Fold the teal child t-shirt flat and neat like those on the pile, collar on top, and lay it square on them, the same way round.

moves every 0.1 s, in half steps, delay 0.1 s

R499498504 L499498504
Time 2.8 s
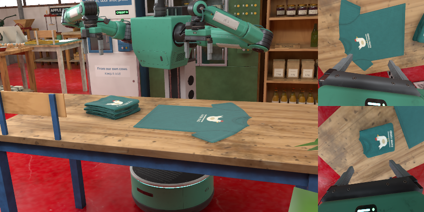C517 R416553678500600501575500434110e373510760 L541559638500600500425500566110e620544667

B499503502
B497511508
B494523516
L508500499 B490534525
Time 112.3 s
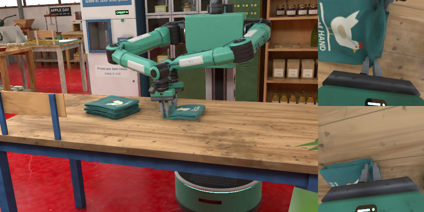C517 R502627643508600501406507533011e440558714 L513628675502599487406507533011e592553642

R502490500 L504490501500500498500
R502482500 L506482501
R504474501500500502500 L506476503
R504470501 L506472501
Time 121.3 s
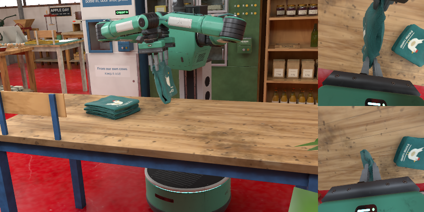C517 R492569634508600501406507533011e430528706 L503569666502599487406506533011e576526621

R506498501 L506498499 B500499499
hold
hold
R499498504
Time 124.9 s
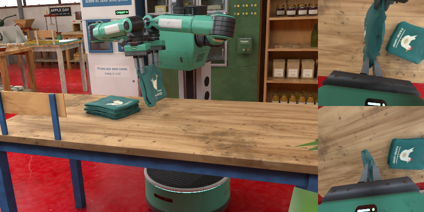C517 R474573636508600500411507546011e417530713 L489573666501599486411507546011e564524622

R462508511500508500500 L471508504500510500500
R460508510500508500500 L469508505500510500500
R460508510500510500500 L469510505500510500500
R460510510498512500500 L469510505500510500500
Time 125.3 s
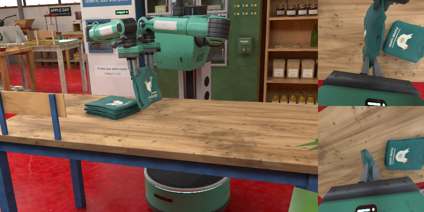C517 R466575637508600500414507551011e412531717 L483575666500599487414507551011e559525623

R458512510498510500500 L469512505500510500500
R458512510500510500500 L467512505498510500500
R458514512500510498500 L467514507498510500500
R461514515498510498500 L468514509498510500500
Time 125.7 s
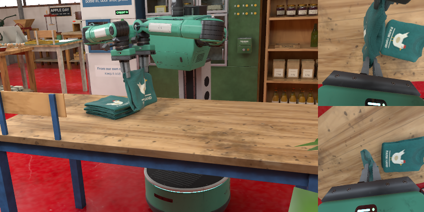C517 R457578639508600499418507557011e407533721 L476578666500599486418508557011e552527624

R463514519 L469514516
R467514521498504498500 L469514520498504498500
R468514526498502498500 L470514524
R468514528496502497500 L468514528497502495500
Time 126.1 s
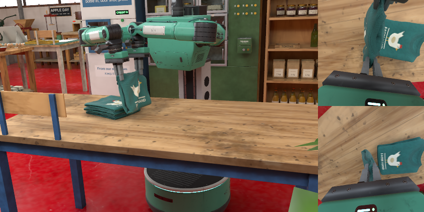C517 R450581642510599497421509560011e400536727 L470581669500599485420509560011e544528626

R468512528496500497500 L468512528
R468514528499500496500 L468514528496500497500e451500519
R468516526 L470516526e457500518
R468518524498502498500 L470518526498502498500
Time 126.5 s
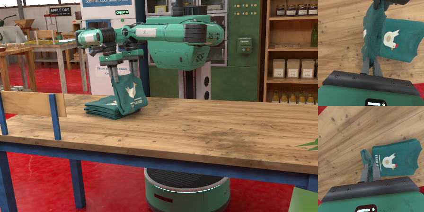C517 R442584648512599496421512560011e394539734 L463584674503599483421512559011e534528629

R470520524 L470520526
R470520526 L470520526
R472522524500500498500 L472520524
R472522522 L472522524498500500500
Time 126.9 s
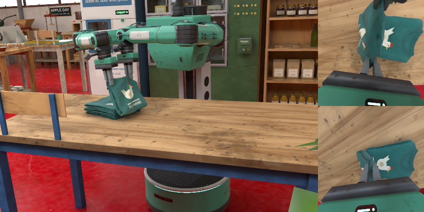C517 R436589653513599495421513560011e390542741 L456589679504598483421513560011e526531633

R474524522 L474524522
R474524522 L474526522
R477526521 L477526521
R477526519 L479526519
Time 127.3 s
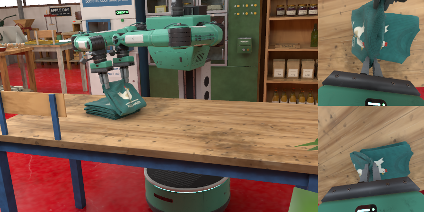C517 R430594657514599495421514560011e386545746 L450594684504598482421514559011e519534637

R479528517 L481526517
R481526517 L479526517
R481524517 L479524517
R482522515 L483522518502502500500
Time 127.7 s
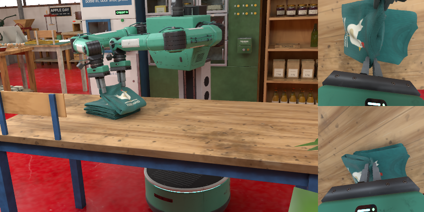C517 R425600661514599495421514560011e384548751 L445600687504598482421514559011e514537640

R488514510 L492514511
hold
hold
hold
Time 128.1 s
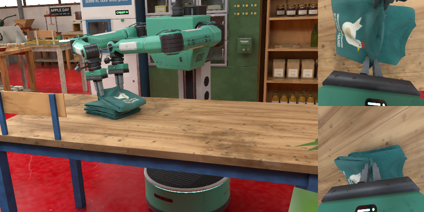C517 R423603662514599495421514560011e383549752 L443603689504598483421514560011e513539641

L502498500
hold
hold
hold
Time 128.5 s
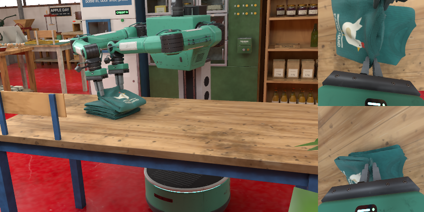C517 R423603662513599495421514560011e383549752 L443603689504598483421514560011e513539641

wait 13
R497508504499502504500 L497508506500500502500
R493516507501502504500 L490516511502500502500
R488520512501500504500 L486522512503500505500
R484520514501500504500 L486520512
R486518514501500504500 L488518514501502504500
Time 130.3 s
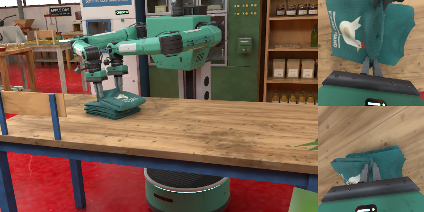C517 R421606664511599495421511560011e383550754 L441607691502599484420511559011e511542642

R486514512504502503500 L486514514501502504500e488510510
R488512512504502503500 L486512512e489508508
R488512510 L488512512504500503500e491510509
R488514512501500504500 L490514513504500503500e493516507
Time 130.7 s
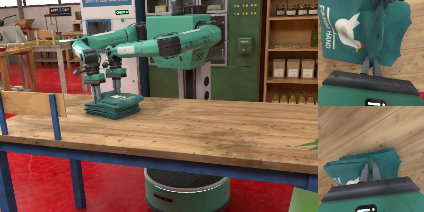C517 R418610666509600497421509560011e382551756 L438610693500599485420509560011e509544644

R489506508501500504500 L490508511e493510507
R495510507 L495508507502502502500e498508502
hold
hold
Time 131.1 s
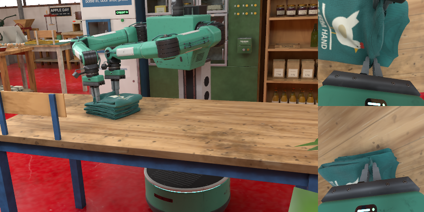C517 R416611667508600498420507560011e382551757 L436611694499599486420508560011e508544645

hold
hold
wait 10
R500498502503502505500 L502500502504500503500
R500494502505502505500 L502496502505502505500
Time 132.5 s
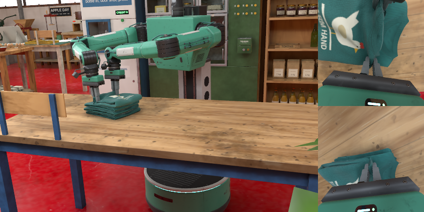C517 R416611668508600498420507560011e382551756 L436611695499599486420507560011e508544645

R500492502505502507500 L502494502505502507500
R500488502505502509500 L502490502507500507500
R502484500507500509500 L502486500507500509500
R504484499509500509500 L502486500509500509500
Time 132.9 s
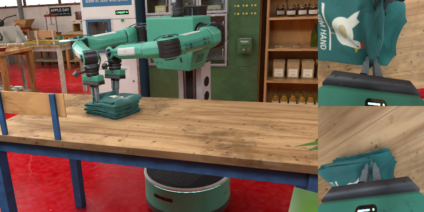C517 R415610668503600502421501561011e383549754 L436610695495599490420501560011e511545643

R504486501508500511500 L504486501508502511500
R502486502508502513500 L502486500508500511500
R500486502510502514500 L502486502510500514500
R500486502512500516500 L500488502512500514500
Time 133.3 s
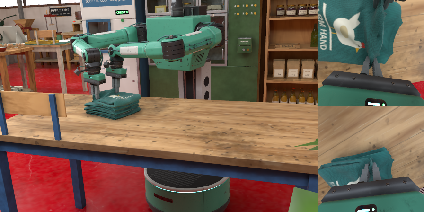C517 R416607668495600508421491560010e385546750 L436607695487599496420492560010e516546639

R497488504512500516500 L500490502512500516500
R497488504510500516500 L500490502512500516500
R497490506510500514500 L499490504510500516500
R499492506510500514500 L500490502510500514500
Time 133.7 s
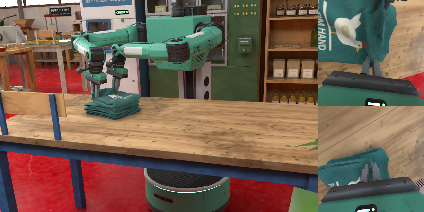C517 R415605668485598515422479559010e387543745 L435605695477597504422479559010e521549636

R497494504510500514500 L499492504510500514500
R497494504508500511500 L500494502508500511500
R500496502505500507500 L500496502505500507500
hold
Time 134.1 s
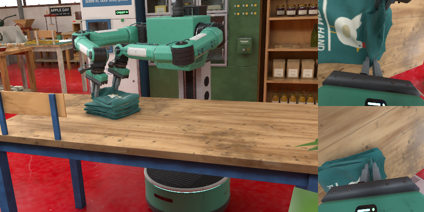C517 R414604669477595522424469557010e389541742 L435604695469594510424469557010e525552634

hold
hold
hold
hold
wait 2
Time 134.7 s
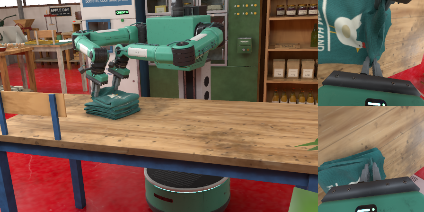C517 R414604669477595522424468557010e389541742 L435604695468594510424469557010e525552634

R500496502500500502510 L502498502500500500510
R497496506500500500500 L497498506
R493494509500500500514 L493496509500500500516e491496505
R490494511 L490494511e487490506
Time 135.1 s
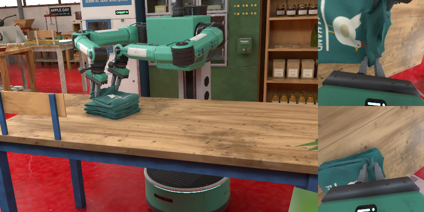C517 R413604670477595522424469557034e388541743 L434604696469594510424469557034e524552634

R488492510500500500514 L488492512500500500513e487492506
R488492510 L488492510e487500508
R488492510500500500512 L489492508500500502513
R493494509 L493494509
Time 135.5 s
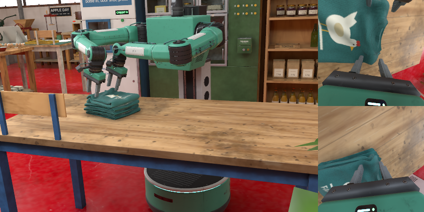C517 R410603672477595522424469557060e387540745 L431603698468594510424469557060e521550636

R495496507 L495496509
hold
hold
hold
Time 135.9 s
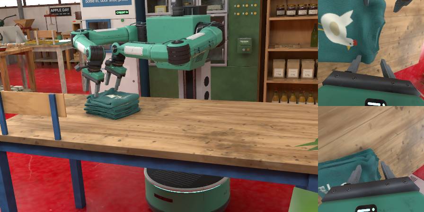C517 R409602673477595522424469557060e386540746 L430603699468594510424468557060e520550637

R504494501496500497500 L504494499497500495500
R506490499493500493490 L506490499494500489490
R506488499492500489500 L508488499492500487500
R505490497492500489480 L508490499492500489489
R507492495490500486500 L508490499490500488500
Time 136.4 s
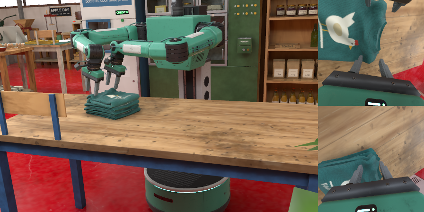C517 R410601672483597517423476558041e385540749 L431601699475597506422476558041e517547639

R507494495488500486490 L509492497490500486490
R507496497488500484500 L510496499488500484500
R507500497488500484500 L510500498488500484500
R507506497488500484500 L510506499488500484500
